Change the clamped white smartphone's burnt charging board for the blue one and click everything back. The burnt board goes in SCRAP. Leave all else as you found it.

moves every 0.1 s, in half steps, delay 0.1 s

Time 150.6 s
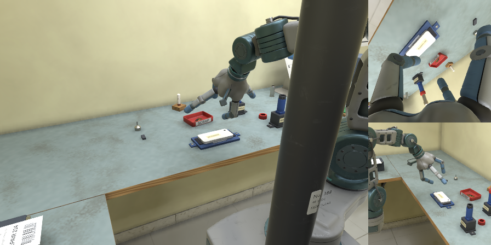C525 R528577451480578559468438571065t500458658i624500638m500542657r376500638e598511374

R509474475529500508500e536508502
R507474475521500505500e532512534
R506480481510500503500e526516563
R501490492502502502500e510510551
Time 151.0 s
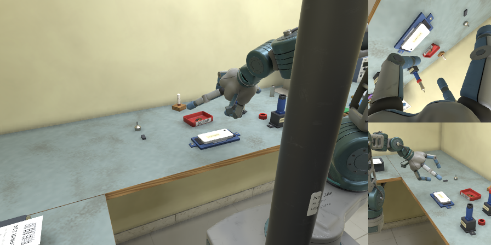C525 R530571446475563574472422557065t500458658i624500638m500542657r376500638e607513375

R500498498e499504522
hold
hold
hold
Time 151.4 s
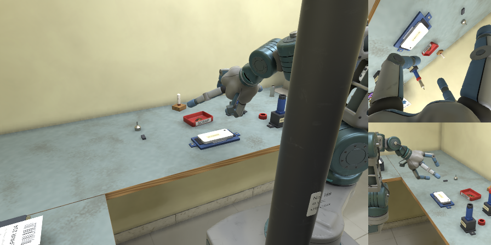C525 R530569445474562575473421556065t500458658i624500638m500542657r376500638e608514382

hold
hold
hold
hold
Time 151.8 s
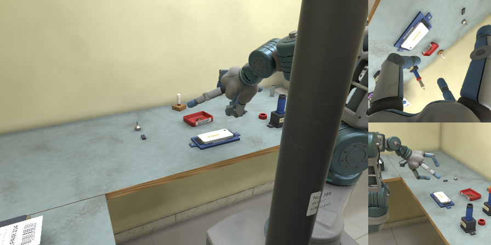C525 R530569445475562574473422556065t500458658i624500638m500542657r376500638e608514382

hold
hold
hold
hold
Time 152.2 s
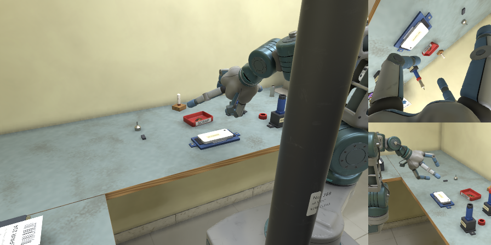C525 R530569445475562574473422556065t500458658i624500638m500542657r376500638e608514382

done
